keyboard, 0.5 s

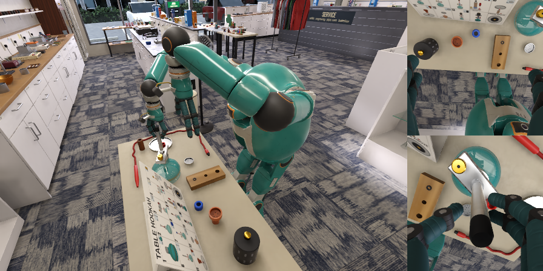R -238 533 769, -1 100 0, -82 -1 58, 29, tips 0 -23 145, 12 23 146, -12 22 146. L -73 325 544, 0 100 0, -40 0 92, 126, tips 0 75 145, 12 -74 147, -12 -74 147. Base. Camera 818, -2 58 81, 100 4 0

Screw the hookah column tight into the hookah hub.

R> a1 w3 q63 z2 index 0 -2 0 middle 0 -3 1
